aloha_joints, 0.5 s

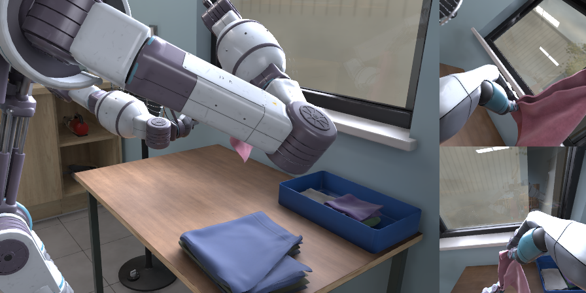R joints 71 31 -53 127 25 -84 97, 658 63 471, 32 60 -74, 94 -26 20, 0, tips 19 45 153, 31 62 155, 6 64 155. L joints 55 53 -83 120 130 74 8, 654 149 264, 82 -57 -2, -57 -82 -13, 0, tips 21 -46 155, 30 -64 155, 5 -62 155. Torso joints 537. Base. Camera -205 -988 619, 56 77 -31, 81 -59 2
[0.951, 0.929, -1.446, 2.101, 2.269, 1.285, 0.141, 0.00, 0.021, -0.046, 0.155, 0.030, -0.064, 0.155, 0.005, -0.062, 0.155, 1.245, 0.540, -0.919, 2.223, 0.439, -1.459, 1.696, 0.00, 0.019, 0.045, 0.153, 0.031, 0.062, 0.155, 0.006, 0.064, 0.155, 0.537, 0.000, 0.000, 0.000]

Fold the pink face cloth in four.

[1.009, 1.026, -1.493, 2.130, 2.284, 1.216, -0.016, 0.00, 0.023, -0.065, 0.149, 0.029, -0.055, 0.152, 0.006, -0.057, 0.153, 1.198, 0.606, -0.921, 2.240, 0.468, -1.297, 1.606, 0.00, 0.023, 0.060, 0.149, 0.029, 0.053, 0.151, 0.006, 0.060, 0.152, 0.537, 0.000, 0.000, 0.000]
